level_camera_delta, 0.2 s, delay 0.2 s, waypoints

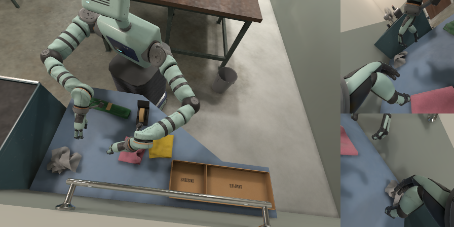R -348 774 248, -17 97 -19, -8 -20 -98, 42, tips 12 12 104, 18 67 105, 3 66 105. L -157 756 163, -14 99 3, 96 13 25, 49, tips 13 -9 105, 18 -70 105, 3 -72 105. Base. Camera 875, 10 90 43, 99 -11 0

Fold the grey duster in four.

R456502474506499512495t500502500i500498500m501499499 L421500480502483516494t500497500i500503500m500504500 B500500500
